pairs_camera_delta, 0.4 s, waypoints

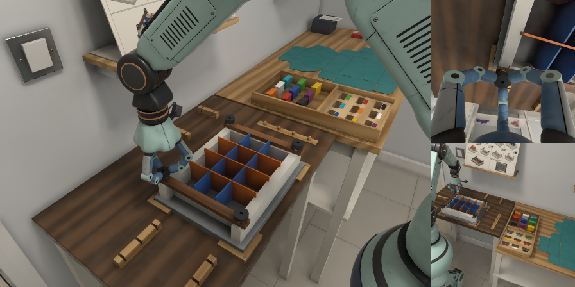R -117 68 673, 2 80 61, 62 46 -63, 24, tips 0 -21 132, 17 9 131, -17 9 131. Base. Camera 554, -2 -79 -61

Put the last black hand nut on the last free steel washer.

position x=+0 y=+2 z=+0 rotation rx=+1.3 ry=+42.6 rz=+33.4 grip=-15 thumb thumb_x=+0 thumb_y=+17 thumb_z=-11 index index_x=-24 index_y=-12 index_z=-20 middle middle_x=+23 middle_y=-13 middle_z=-19 | base forward=+0 left=+0 turn_left=+0.0
